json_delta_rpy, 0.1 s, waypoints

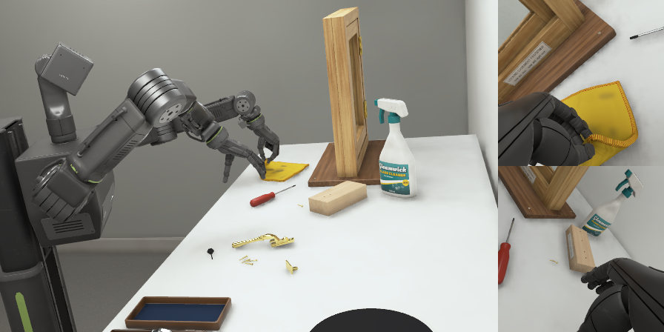R 481 44 989, 0 0 -100, 100 0 0, 81, tips 13 -10 103, 18 89 104, 3 90 105, -11 90 102, -24 88 86. L 575 418 919, -25 12 -96, -95 18 27, 1, tips 13 -33 103, 19 -48 105, 5 -46 104, -9 -36 47, -18 -35 43. Camera 435 -1454 1464, 4 96 -29, 99 -8 -13

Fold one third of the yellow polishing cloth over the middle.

{"right": {"position": {"x": 0.3, "y": 0.2, "z": 0.2}, "rotation": {"roll": 0.1, "pitch": 0.0, "yaw": 0.0}}, "left": {"position": {"x": 22.1, "y": -17.4, "z": -10.6}, "rotation": {"roll": 1.7, "pitch": 7.9, "yaw": -9.7}, "thumb": {"thumb_x": 1.0, "thumb_y": -10.0, "thumb_z": -4.0}, "index": {"index_x": -0.9, "index_y": 5.7, "index_z": -2.0}, "middle": {"middle_x": -0.2, "middle_y": 2.9, "middle_z": -1.2}, "ring": {"ring_x": 0.8, "ring_y": 0.6, "ring_z": 0.5}, "little": {"little_x": 0.5, "little_y": 0.4, "little_z": 0.0}}}
